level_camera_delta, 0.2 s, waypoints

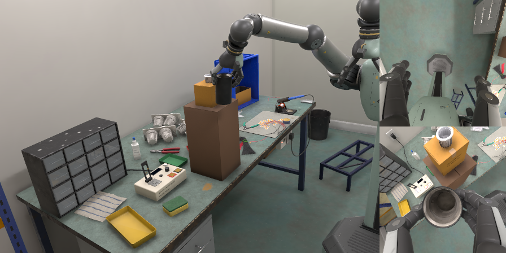R 100 364 1267, -27 86 43, 93 12 34, 60, tips 0 -38 145, 23 32 146, 0 39 147, -23 35 147. L 543 353 1046, 0 100 0, -72 0 70, 126, tips 0 76 145, 23 -74 147, 0 -74 147, -23 -74 147. Camera 870, -4 40 92, 99 10 0

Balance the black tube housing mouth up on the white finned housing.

R504457529500500500485t500515497i500494499m500490499r500490499 L499500500500500500500
